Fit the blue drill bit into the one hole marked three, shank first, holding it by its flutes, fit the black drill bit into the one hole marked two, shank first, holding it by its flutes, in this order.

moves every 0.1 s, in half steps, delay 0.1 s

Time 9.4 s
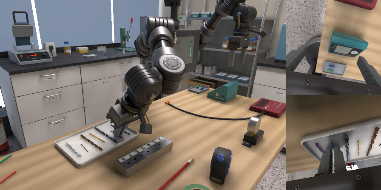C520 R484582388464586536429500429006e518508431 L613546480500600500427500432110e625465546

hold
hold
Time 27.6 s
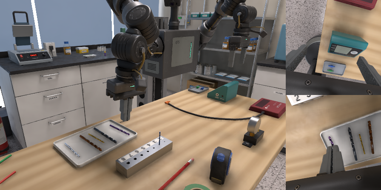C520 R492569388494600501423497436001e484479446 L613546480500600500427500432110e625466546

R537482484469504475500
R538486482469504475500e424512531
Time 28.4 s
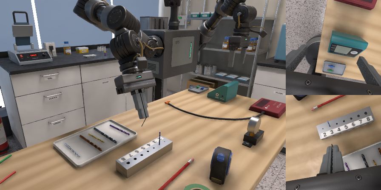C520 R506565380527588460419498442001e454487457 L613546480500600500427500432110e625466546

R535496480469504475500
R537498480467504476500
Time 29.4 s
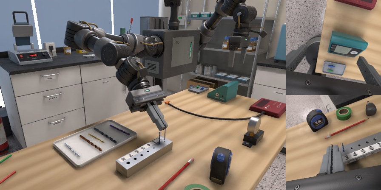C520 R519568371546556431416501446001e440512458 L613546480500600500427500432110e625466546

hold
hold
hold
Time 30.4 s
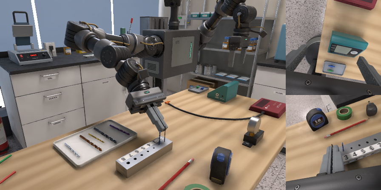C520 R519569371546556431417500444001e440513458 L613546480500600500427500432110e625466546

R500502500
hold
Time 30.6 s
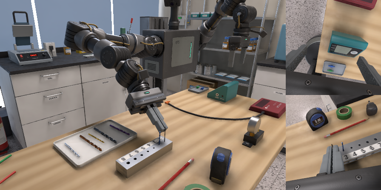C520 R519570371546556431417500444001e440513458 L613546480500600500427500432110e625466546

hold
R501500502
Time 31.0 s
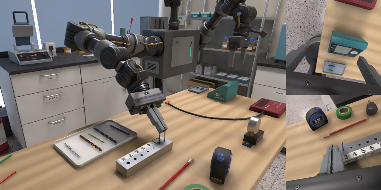C520 R519570371546556431417500444001e440513458 L613546480500600500427500432110e625466546

hold
R500500500
R500502500
hold
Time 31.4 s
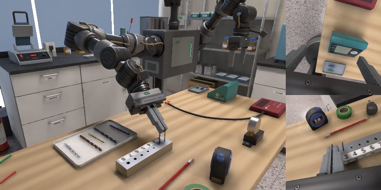C520 R519570371546556431417500444001e440513458 L613546480500600500427500432110e625466546

hold
hold
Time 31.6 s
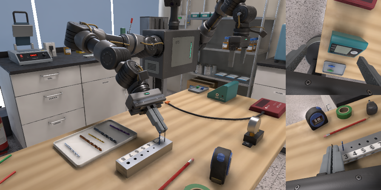C520 R519570371546556431417500444001e440513458 L613546480500600500427500432110e625466546

R503500501
R503502501
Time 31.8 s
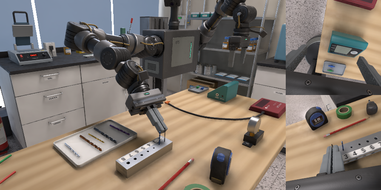C520 R519570371546556431417500444001e440513458 L613546480500600500427500432110e625466546

hold
R500502500
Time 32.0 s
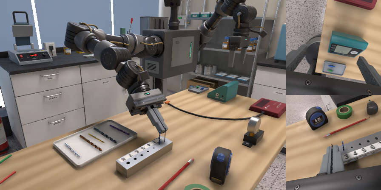C520 R519571371546556431417500444001e440514458 L613546480500600500427500432110e625466546

R500502500
hold
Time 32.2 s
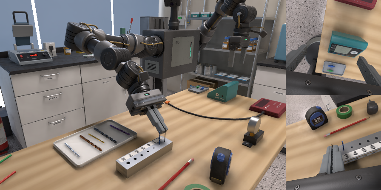C520 R519571371546556431417500444001e440514458 L613546480500600500427500432110e625466546

hold
R501500502
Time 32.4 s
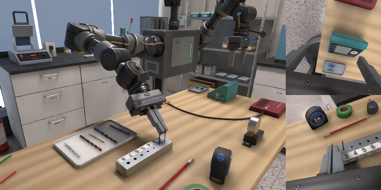C520 R519571371546556431417500444001e440514458 L613546480500600500427500432110e625466546

hold
hold
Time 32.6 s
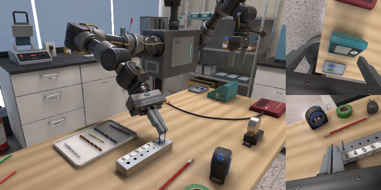C520 R519571372546556431417500444001e440514458 L613546480500600500427500432110e625466546

hold
R500500500
R502502499
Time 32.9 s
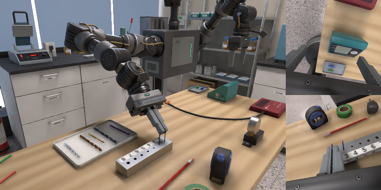C520 R519571372546556431417500444001e440514458 L613546480500600500427500432110e625466546

R502504499
R500504500
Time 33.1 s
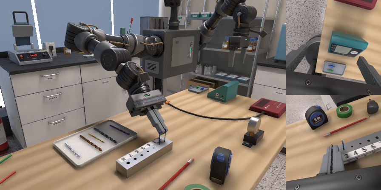C520 R519572371546556431417500444001e440514458 L613546480500600500427500432110e625466546

R500504500
R500504500
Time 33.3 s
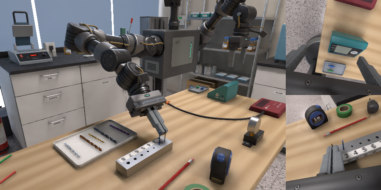C520 R519572371546556431417500444001e440514457 L613546480500600500427500432110e625466546

hold
R500504500
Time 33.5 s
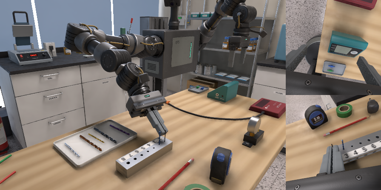C520 R519572371546556431417500444001e440515457 L613546480500600500427500432110e625466546

R500504500
hold
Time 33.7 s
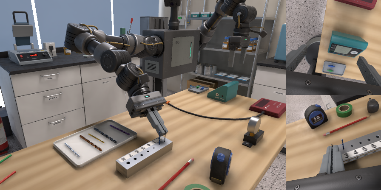C520 R519573371546556431417500444001e440515457 L613546480500600500427500432110e625466546

R500504500
R500504500
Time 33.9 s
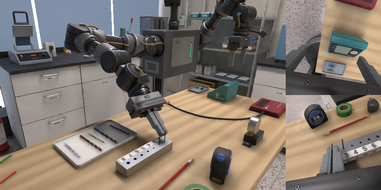C520 R519573371546556431417500444001e440515457 L613546480500600500427500432110e625466546

R501504502
R502504499
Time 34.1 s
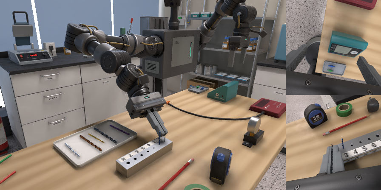C520 R519573371546556431417500444001e440515457 L613546480500600500427500432110e625466546

R500504500
hold
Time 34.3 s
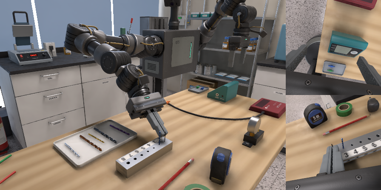C520 R519573371546555431417500445001e440515457 L613546480500600500427500432110e625466546

hold
R502500499
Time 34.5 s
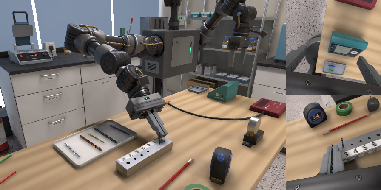C520 R519574371546556431417500444001e440515457 L613546480500600500427500432110e625466546

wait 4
R501500502500500500507
hold
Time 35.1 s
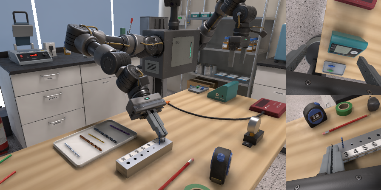C520 R519574371546556431417500444001e440516457 L613546480500600500427500432110e625466546

hold
hold
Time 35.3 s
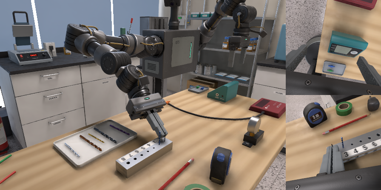C520 R519574371546556431417500445006e440515457 L613546480500600500427500432110e625466546

R500498500
R499494503
R495490508
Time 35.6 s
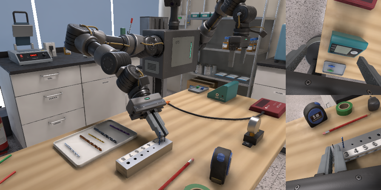C520 R519574371546556431417500444006e440515457 L613546480500600500427500432110e625466546

R491484516
R487476522499500498540
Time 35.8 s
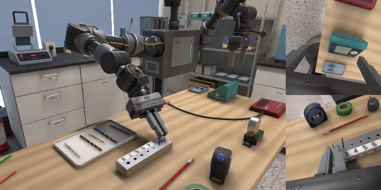C520 R519573372546556431417500444006e440514458 L613546480500600500427500432110e625466546

R483466528500500500540
R480454531500500500540
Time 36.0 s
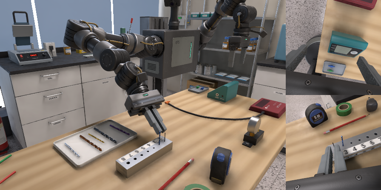C520 R517571374546556431417500445006e439510459 L613546480500600500427500432110e625466546

R477440536500500500540e491428544
R474430540500500500537e492424552
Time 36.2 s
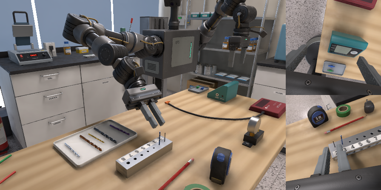C520 R516568376546555431417500445016e438505463 L613546480500600500427500432110e625466546

R474428540e493428556
R477434536
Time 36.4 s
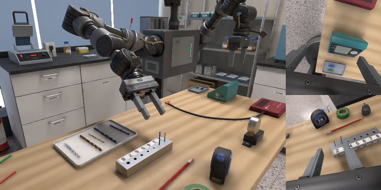C520 R513560381546555430417500445052e437497468 L613546480500600500427500432110e625465546

R483450528
R487468518
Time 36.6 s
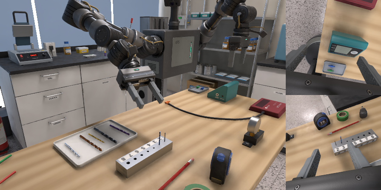C520 R511555384546555430417500445060e437491474 L613546480500600500427500432110e625466546

R495486508
R498494501
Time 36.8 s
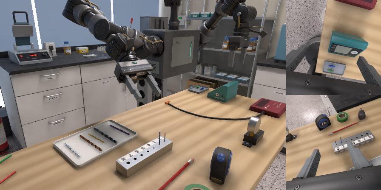C520 R509550387546555431417500445060e436488477 L613546480500600500427500432110e625466546

hold
hold
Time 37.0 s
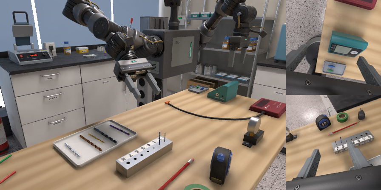C520 R508549387546555431417500445060e436488478 L613546480500600500427500432110e625466546

hold
hold
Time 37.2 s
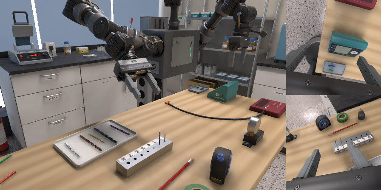C520 R509549387546555431417500445060e436488477 L613546480500600500427500432110e625465546

hold
hold
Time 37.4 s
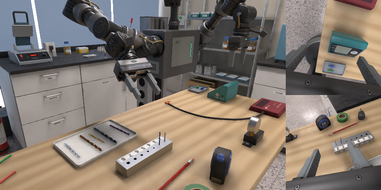C520 R509549387546555431417500445060e436488477 L613546480500600500427500432110e625465546

hold
hold
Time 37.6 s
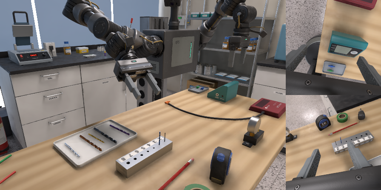C520 R509549387546555431417500445060e436488477 L613546480500600500427500432110e625465546

hold
hold
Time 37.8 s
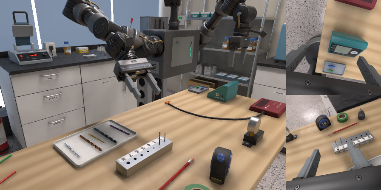C520 R509549387546555431417500445060e436488477 L613546480500600500427500432110e625465546

done
